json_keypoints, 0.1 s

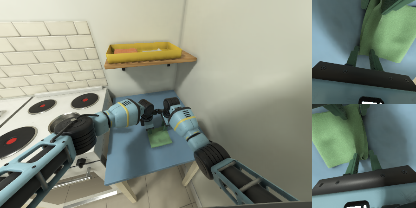R 594 -80 825, 1 15 -99, 98 21 5, 29. L 573 18 822, 0 -7 -100, -98 -20 1, 30. Base. Head -3 40. Camera 153 -4 1403, 76 -4 -64, -5 -100 0
{"right": {"points": [591.9, -97.8, 944.0, 569.5, -85.2, 824.2, 617.7, -74.8, 826.4]}, "left": {"points": [572.4, 26.3, 941.4, 548.1, 13.3, 821.9, 597.4, 23.2, 821.4]}, "base": [0.0, 0.0, 0.000], "head": [-0.048, 0.700]}

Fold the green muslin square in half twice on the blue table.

{"right": {"points": [591.6, -97.8, 951.9, 571.3, -85.3, 831.8, 619.4, -74.9, 834.8]}, "left": {"points": [575.4, 27.2, 949.4, 551.2, 14.2, 829.9, 600.5, 24.1, 829.4]}, "base": [-0.1, -0.1, 0.000]}
